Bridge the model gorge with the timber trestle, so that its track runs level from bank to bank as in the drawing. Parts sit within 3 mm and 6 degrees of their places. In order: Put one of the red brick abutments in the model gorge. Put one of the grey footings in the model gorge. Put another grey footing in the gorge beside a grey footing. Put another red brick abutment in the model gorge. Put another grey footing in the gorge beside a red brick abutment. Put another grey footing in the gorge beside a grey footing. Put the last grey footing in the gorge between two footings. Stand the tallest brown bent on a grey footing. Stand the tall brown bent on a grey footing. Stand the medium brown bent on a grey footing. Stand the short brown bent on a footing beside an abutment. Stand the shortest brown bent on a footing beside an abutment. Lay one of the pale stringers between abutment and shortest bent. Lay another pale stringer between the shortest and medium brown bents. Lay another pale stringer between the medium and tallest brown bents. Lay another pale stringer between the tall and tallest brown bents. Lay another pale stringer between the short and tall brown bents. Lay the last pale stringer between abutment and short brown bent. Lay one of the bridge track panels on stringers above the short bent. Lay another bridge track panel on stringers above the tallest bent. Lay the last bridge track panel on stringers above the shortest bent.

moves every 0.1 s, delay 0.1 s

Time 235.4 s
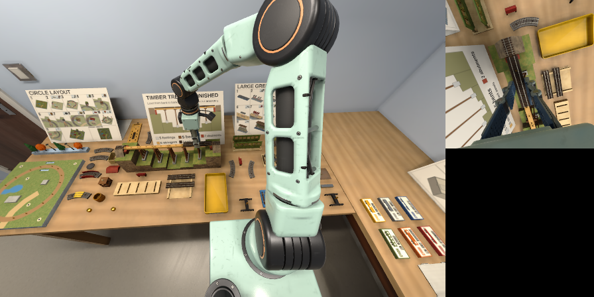C553 R469634366500600500505500400025e525517318

R500501500
hold
hold
hold
R500501500500500500515
R500501500500500500507
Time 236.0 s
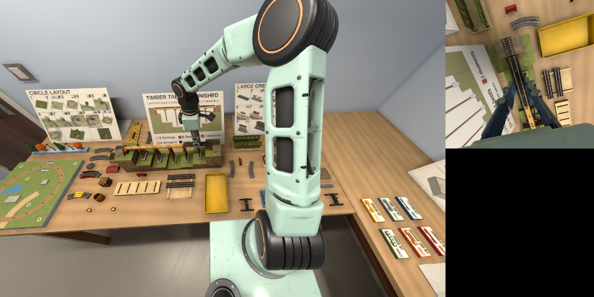C553 R469634366499600500505500400026e525517318

hold
hold
R500498500
R499490499
R497482496
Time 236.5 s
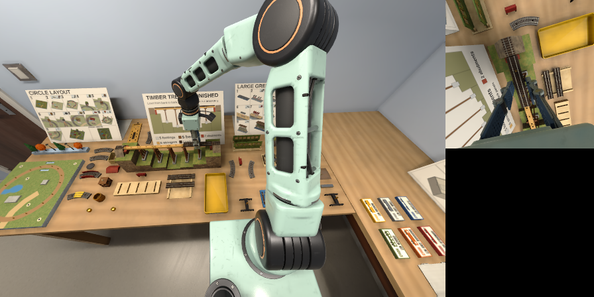C553 R468632366499600500504500400033e526516317

R491480485500500500503
R484483471
R478493462500500500497
R476502458
R477509459
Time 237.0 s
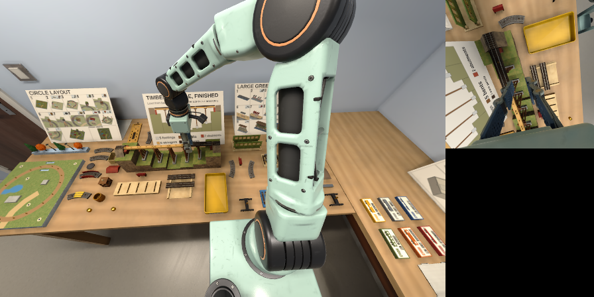C553 R459626350499600500505500400031e522510308

R477514460
R479521463
R481528467
R485536474
R489541481500499500500
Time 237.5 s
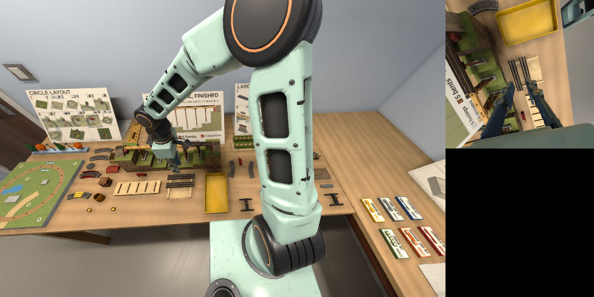C553 R448640331500600500504500400031e512513309

R494540488
R497534495
R499526498
R500519499
R500510500
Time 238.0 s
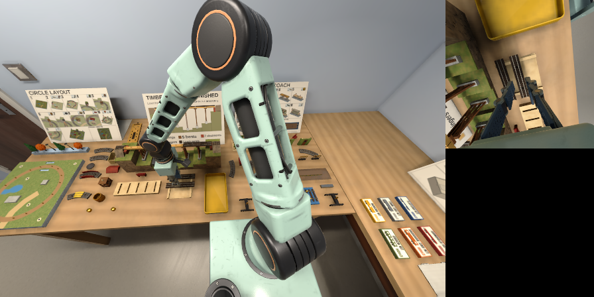C553 R447657328500600500505500400031e502520315

hold
hold
hold
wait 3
R501507500
R501514499
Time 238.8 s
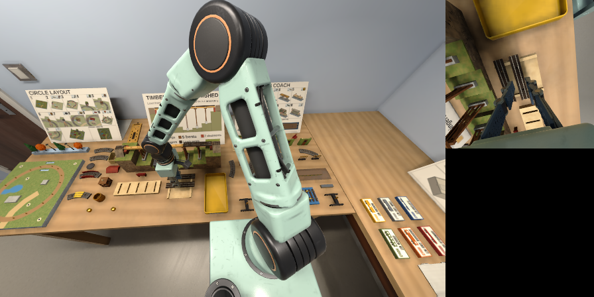C553 R447659328500600500505500400031e501521316

R500517499e494510509
R501517500e495511509
R500512501e495507505
R500506500e496503501
R500502500e498500500
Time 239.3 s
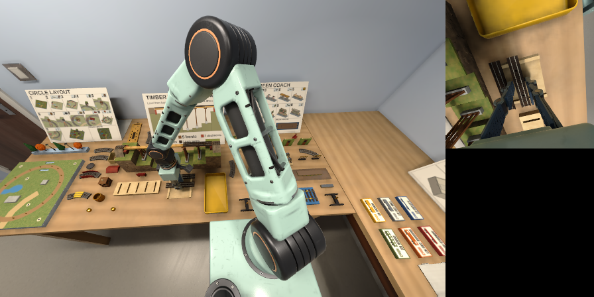C553 R447666327499600500505500400031e498525319

hold
hold
R500500500500500500489
hold
hold
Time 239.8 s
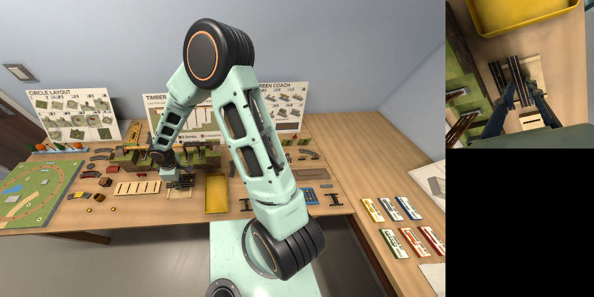C553 R447666328499600500505500400026e498525319

hold
R500499500
R500495500500500500492
R500491500
R500492500
